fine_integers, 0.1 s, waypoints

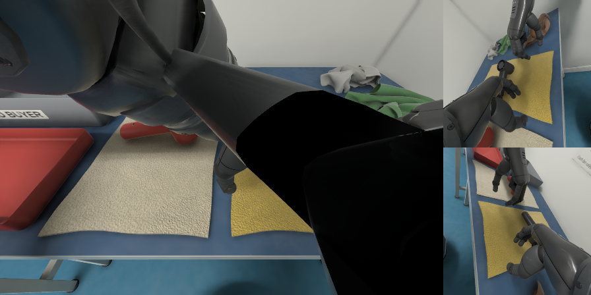R 434 -223 850, 0 1 -100, 67 74 1, 48, tips 15 16 124, 23 78 125, 6 78 125, -10 40 66, -21 39 59. L 444 -37 854, 0 0 -100, -60 80 0, 47, tips 15 -16 124, 24 -78 125, 6 -78 125, -10 -40 66, -21 -39 59. Base. Head 0 20. Camera 331 -1 1033, 66 0 -75, 0 -100 0
43432,-22251,84995,11341,29280,96,4756,1461,1569,12429,2336,7840,12490,584,7810,12487,-994,4000,6600,-2134,3877,5949,44450,-3731,85432,9913,-29773,-61,4728,1528,-1584,12401,2356,-7790,12515,616,-7834,12489,-979,-4006,6603,-2133,-3906,5950,0,0,0,10,3480

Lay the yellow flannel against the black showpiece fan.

42576,-22411,83608,11586,29212,121,4744,1472,1546,12429,2333,7845,12487,582,7827,12491,-1005,4004,6633,-2129,3881,5986,43243,-4401,83924,10194,-29701,-131,4755,1537,-1562,12402,2355,-7809,12517,614,-7853,12493,-987,-4027,6628,-2137,-3925,5976,-6,37,1,-91,3481
